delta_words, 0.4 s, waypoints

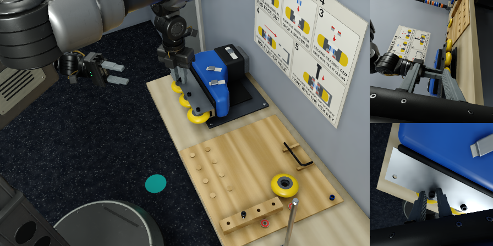R -115 776 893, 0 100 0, 87 0 -49, 21. L -297 723 876, 92 0 -40, 0 100 0, 46. Camera 1605, -10 74 66, 99 13 0

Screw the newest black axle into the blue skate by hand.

R right 1 ccw 55 L right 0 tipaway 0
